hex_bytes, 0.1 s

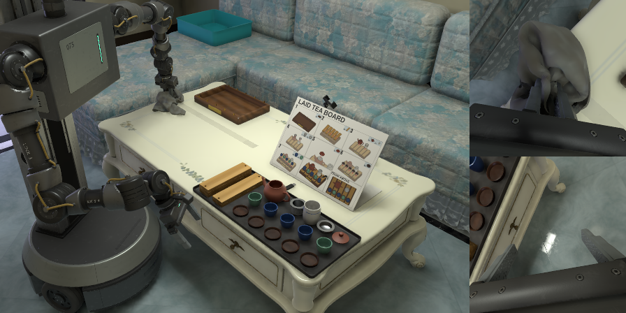R -133 958 1058, 50 87 -2, -20 10 -97, 110. L -346 1022 2179, 3 97 25, 94 6 -35, 18. Base. Camera 1505, 0 54 84, 100 0 0

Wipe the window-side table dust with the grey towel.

8008008008008008000007A28C87EF7D67B4834E8B8018007FD
